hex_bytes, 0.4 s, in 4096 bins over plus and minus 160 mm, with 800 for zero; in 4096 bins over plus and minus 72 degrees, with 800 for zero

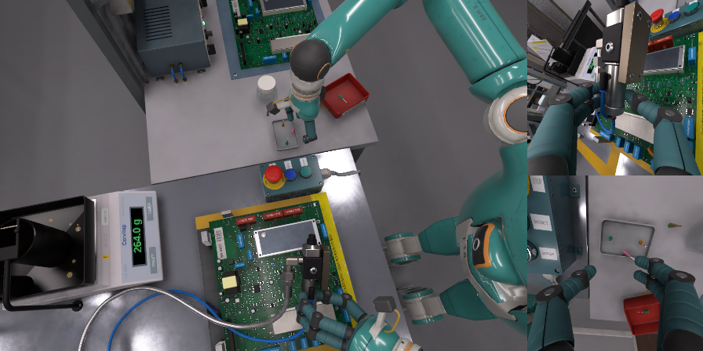R 73 698 393, 1 100 -1, -35 1 94, 54, tips 0 -36 146, 12 35 147, -12 35 147. L 67 597 -5, -74 45 50, 66 65 38, 22, tips 0 20 145, 12 -19 146, -12 -19 146. Camera 737, -2 93 35, 100 3 0

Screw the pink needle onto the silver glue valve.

7F87FB7E1800800800921800800800800800800800800800800800800800800800F09800800800800800800800800800
